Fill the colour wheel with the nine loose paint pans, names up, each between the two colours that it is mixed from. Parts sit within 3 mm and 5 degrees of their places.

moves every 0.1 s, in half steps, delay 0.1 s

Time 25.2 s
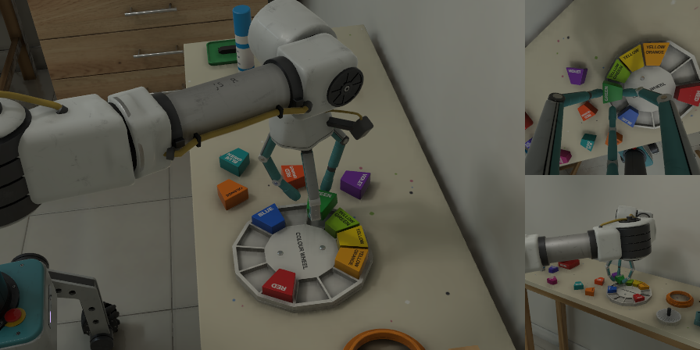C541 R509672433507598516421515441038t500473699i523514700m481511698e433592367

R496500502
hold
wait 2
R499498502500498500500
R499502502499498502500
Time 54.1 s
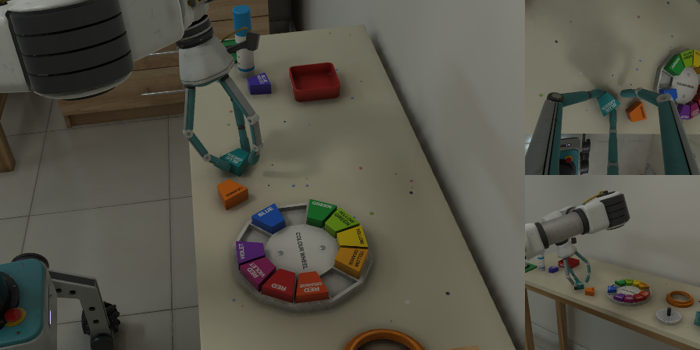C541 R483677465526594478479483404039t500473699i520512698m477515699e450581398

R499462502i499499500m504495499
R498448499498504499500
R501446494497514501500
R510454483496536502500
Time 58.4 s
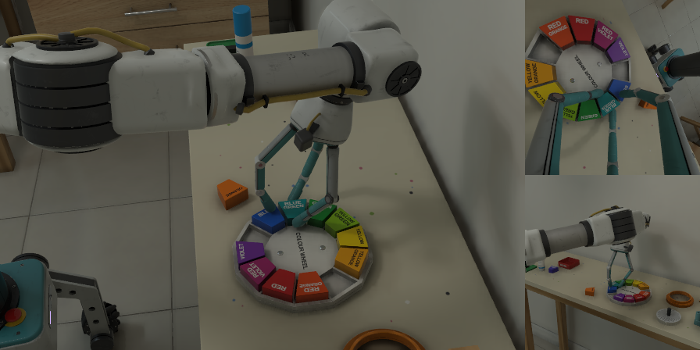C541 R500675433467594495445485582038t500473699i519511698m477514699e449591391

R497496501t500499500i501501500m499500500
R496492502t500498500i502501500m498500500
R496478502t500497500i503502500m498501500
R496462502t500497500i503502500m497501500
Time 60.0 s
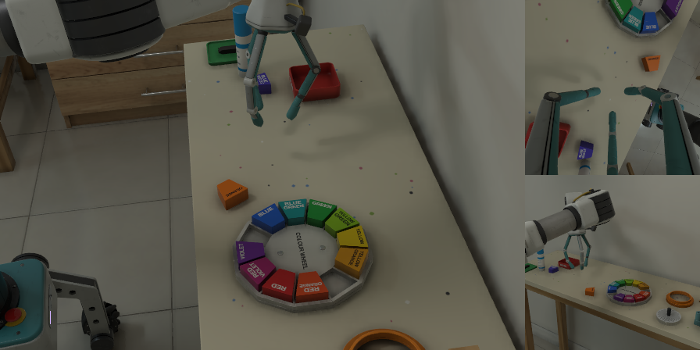C541 R495665482493598481401491494054t500467699i528516699m471517699e456582420

R475518661486406497500e494504657
R476522643485416498500
R482524605489438499500
R488524569493460501500
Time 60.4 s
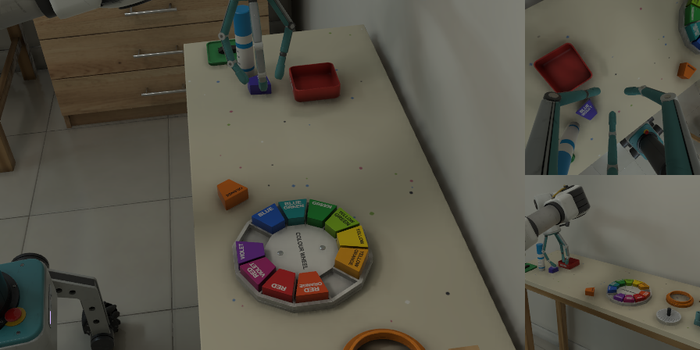C541 R492668510508596473420490441054t500467699i528516699m471517699e455582448

R496520532497480498500
R498514512498492499500
hold
hold
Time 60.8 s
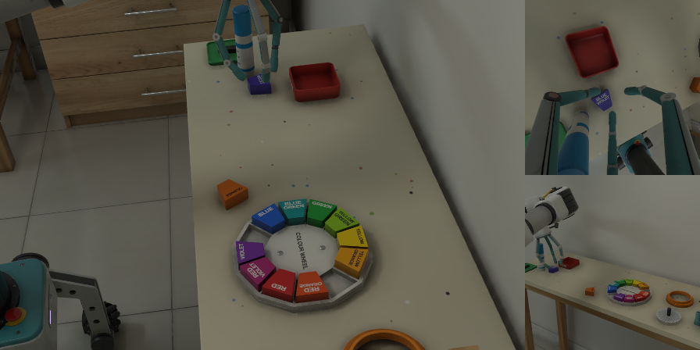C541 R491672519513595471432488428054t500467699i528516699m471517699e453584457

hold
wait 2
R496506500
R496512500
R497520498
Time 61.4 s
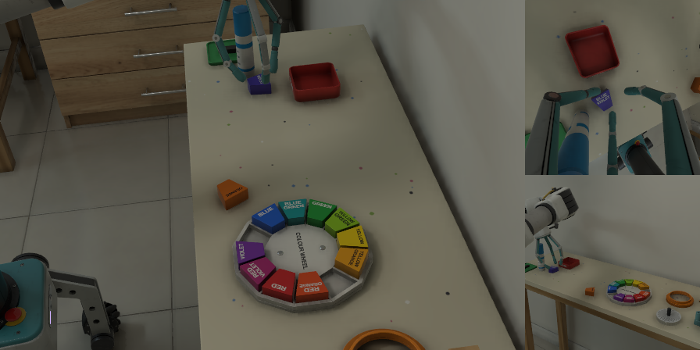C541 R491672519513595471432488428054t500467699i528516699m471517699e454585457

R498522499
R497518501
R499512502t500502500i498499500m502499500
Rt500508500i493496500m507496500
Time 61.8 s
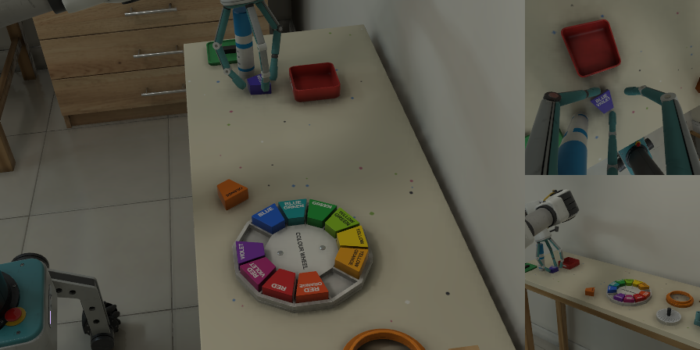C541 R491676519513595471432487428054t500467699i528516699m471517699e454587457

Rt500501500i498499500m502499500
Rt500504499i495497499m506497499
R497498501t500504499i495497499m506496499
hold
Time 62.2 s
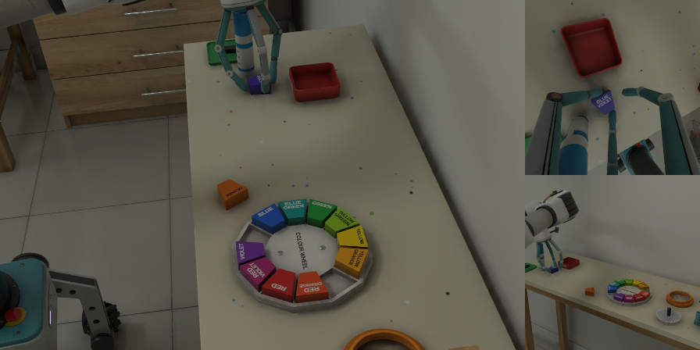C541 R491677519513595471432488428045t500470699i524514699m475515699e454587457

R497494501
R497478501t500504500
R497456501502498501500m503496499
R497442494503494499500m503495499
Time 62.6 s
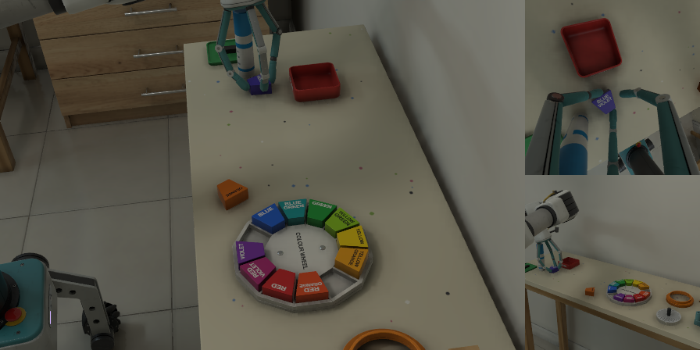C541 R491676519513595471432488428038t500473699i519511698m478515699e454587457

R497438480501484498500
R497448445499462497500
R499458408500436496500
R499474364503406495500
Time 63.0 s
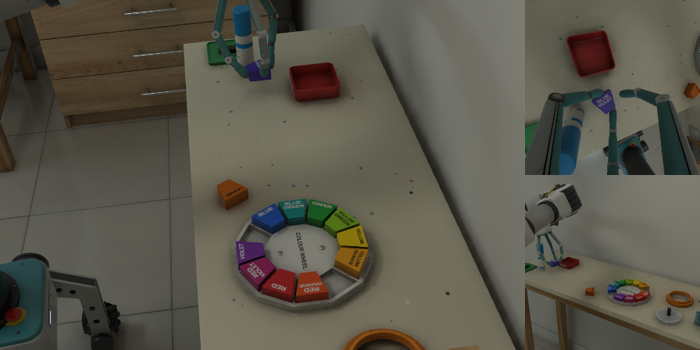C541 R491667516516595474439489421038t500473700i519511698m477514699e454580450

R499486336506386494500e485476255
R497494326507376495500e457490234
R495496327506376497500e429510237
R494496340505382498500e409538255
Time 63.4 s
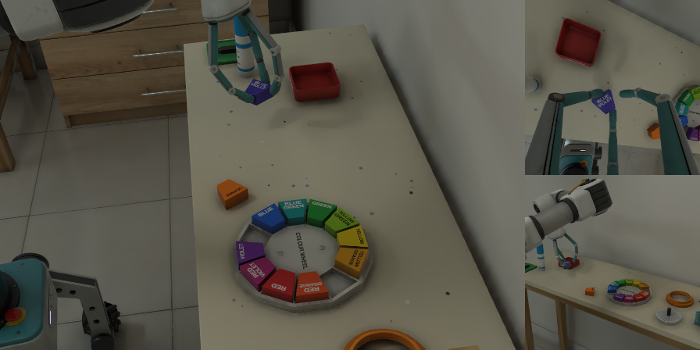C541 R493664491532595492496493400038t500473700i519511698m477514699e452574412

R495496355504392500500e401562290
R498496366506400501500e395570323
R500498371506404501500e397570357
R500500374506404501500e404566386
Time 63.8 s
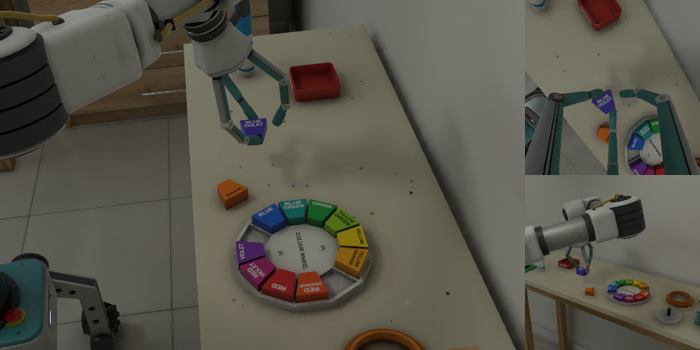C541 R492664466529594517559496420038t500473700i519511698m477514699e436582373

R499500375505404503500e419558415
R499504373505404503500e439546442
R499510373504402505500e459546463
R499516389503412502500e480544482
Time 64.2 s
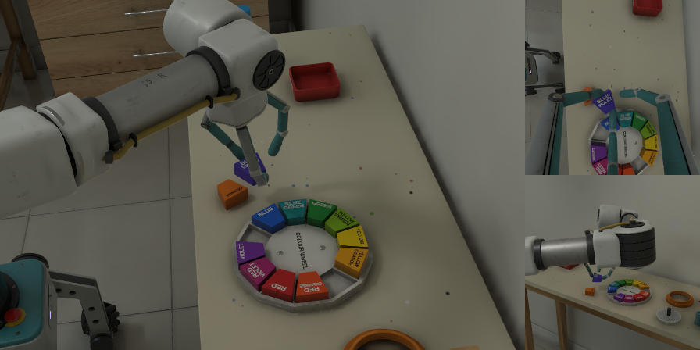C541 R491664444513593533593500464038t500473700i519511698m477514699e421592356

R497520411503428502500e495540493
R496524442502454501500e503526499
R496526470499476502500e505514503
R498520492
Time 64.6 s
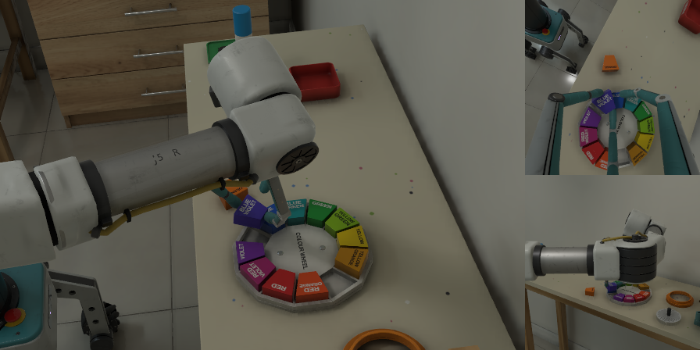C541 R490668427495592538600502509038t500473700i519511698m477514699e418599353

R497514501
R496508502
R499504502
hold
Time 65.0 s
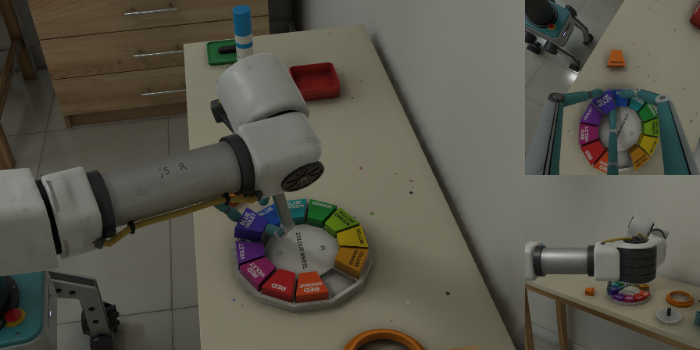C541 R490671426493593537599503512038t500473700i519511698m477514699e418599354

hold
hold
R499500502
R499504502501502503500
R500508500
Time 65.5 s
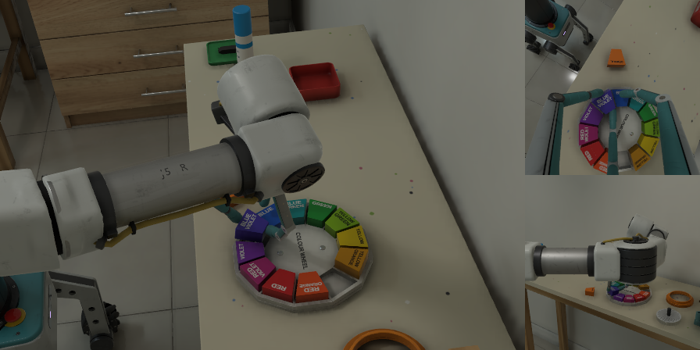C541 R490672426493593537599503512038t500473700i519511698m477514699e418599354

R500510500t500504499m502494499
R503508499
R503504499
R500504500497500494500
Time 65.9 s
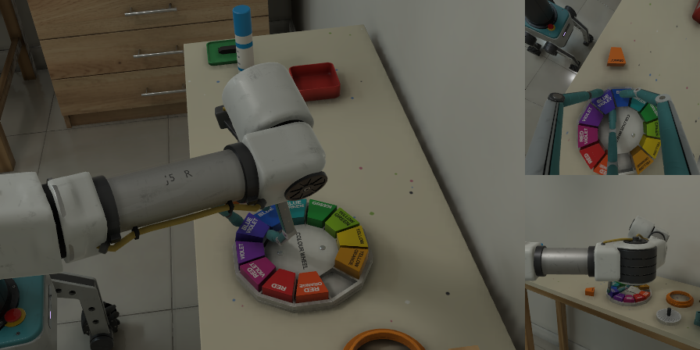C541 R490674426492592537599504511039t500473699i519511698m476514700e419600354

R495504502494500487500
R488504505490500478500m504496499
R487504506488500473500
R490502506491500479500
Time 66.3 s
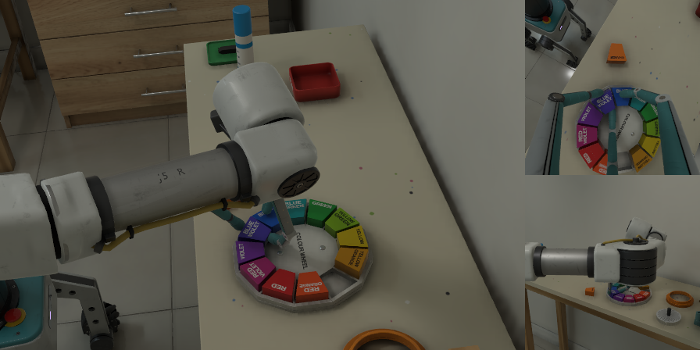C541 R491675426498594534599498511039t500473699i519511698m476514700e417600353

hold
hold
hold
Rt500503499m503497499
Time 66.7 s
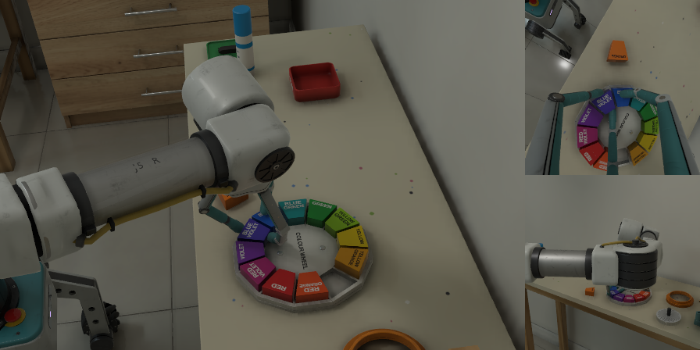C541 R490676426506595531599490512038t500473699i519511698m477514700e414600351

R496496502t500501500m501499500
Rt500499500m499500500
R496492502t500499500i501501500m498500500
R497480501t500498500i502501500m498501500
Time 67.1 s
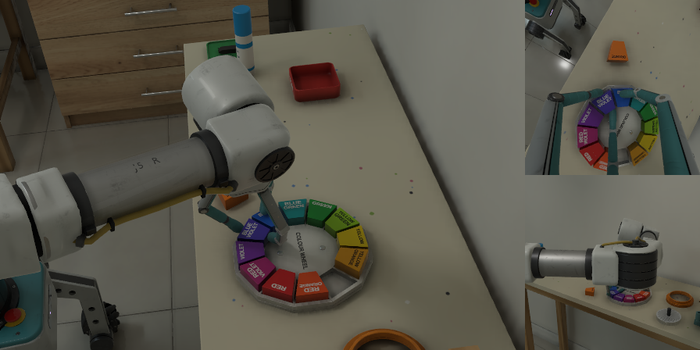C541 R490675426506595531599490512040t500472699i519511698m476515700e414600351

R498466503t500498500i503502500m498501500
R495456509498504499500t500495500i507504500m496502500
R490456522498512499500t500496500i507504501
R477468549498530496500i506503501
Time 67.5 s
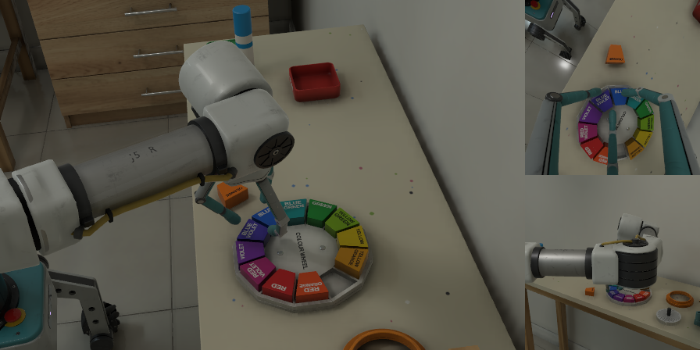C541 R490670427507595530599489510049t500467699i525514698m472516700e414599351

R465482579497548494500
R455498603498564492500e520484514
R453508611500568491500i501501500e533480523
R459518592502558492500
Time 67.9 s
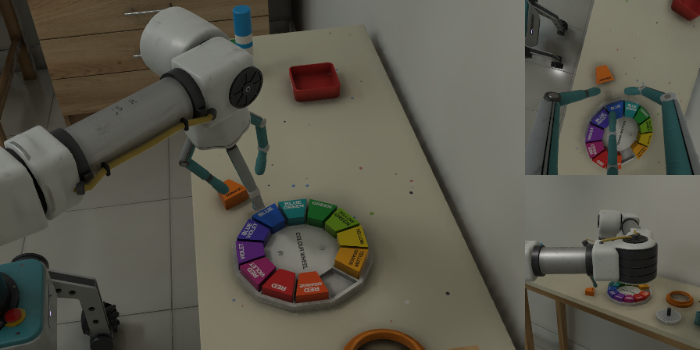C541 R485668440519595525597486482054t500466699i529516699m471517700e415597352

R471520564504542493500
R483518534502524497500
R492514514
R495508504
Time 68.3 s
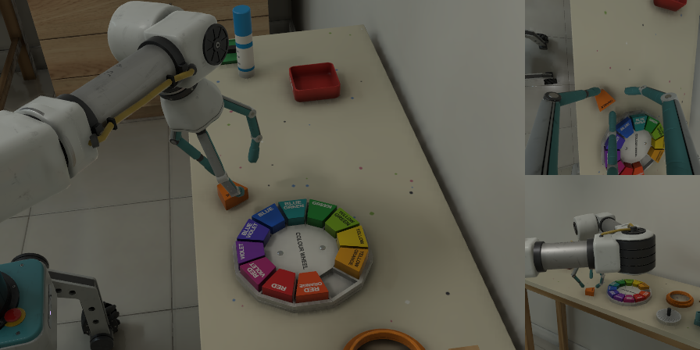C541 R481672450528594520590482459055t500466699i529517699m471517700e421595356

hold
hold
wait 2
R498502503
R496508502
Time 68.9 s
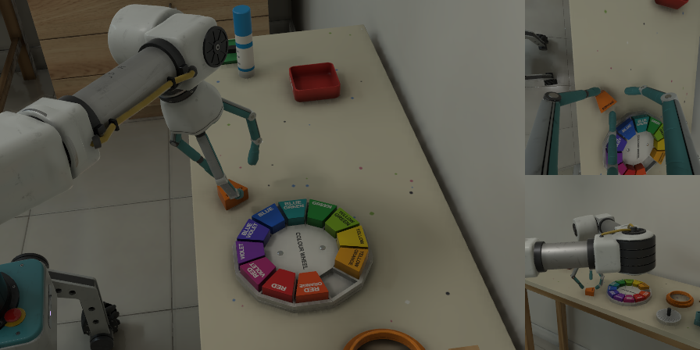C541 R481673450528594520589483459055t500466699i529517699m471517700e421595356

R496516502
R497518501
R499516502
R499510502t500503500i498499500m503498500
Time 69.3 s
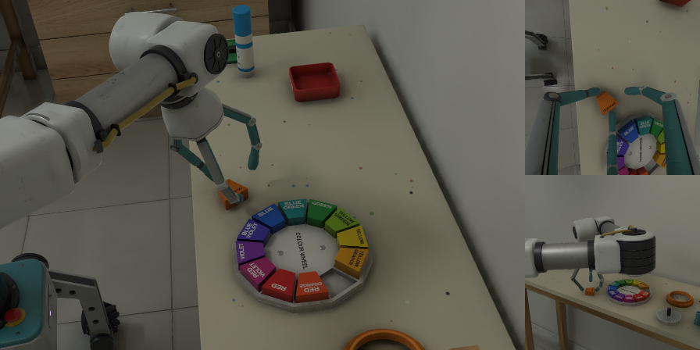C541 R481675450527594520589483459055t500466699i529517699m471517700e422596356

Rt500508500i493496500m508496500
Rt500501500i499499500m502499500
Rt500504499i494497499m506497498
Rt500504499i495497499m505496498
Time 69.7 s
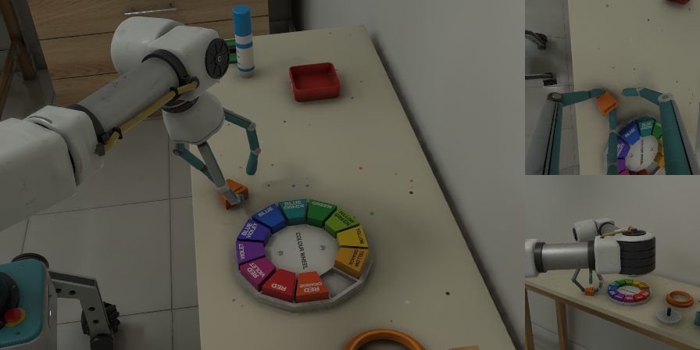C541 R481677450528594520589483459046t500470699i525515699m475515700e422596357

Rt500506499m505496499
R497496501
R497480501
R497462501t500503500m505495499
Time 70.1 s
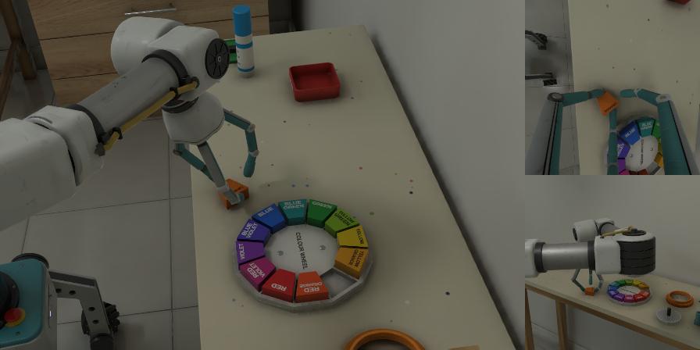C541 R481677450527594520589483459039t500473699i520512698m477515699e422596357

R502446497
R509444489
R528450463498500496500
R547462437494500494500t500504499m503496499
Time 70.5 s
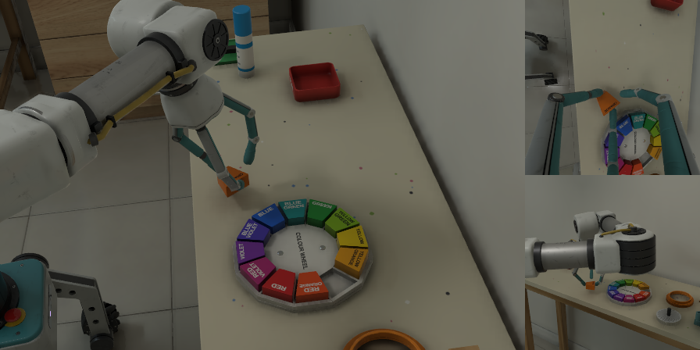C541 R482668449528594520589483459039t500472700i520512698m478514699e421595356

R571476407492502493500
R586488388491502492500e469502478
R596494375489502491500
R598496372487502490500
